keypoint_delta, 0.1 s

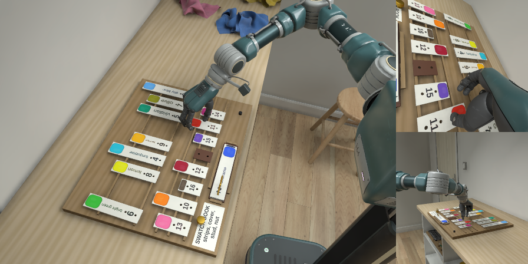R 53 753 695, 0 100 1, -84 1 -55, 43, tips 15 17 124, 24 75 125, 6 75 126, -10 40 65, -21 39 59. Base. Camera 815, 6 75 65, 100 -7 0

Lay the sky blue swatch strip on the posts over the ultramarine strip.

R485499546490499505510499493t500501500i500500500m500500500r499500501l500500501
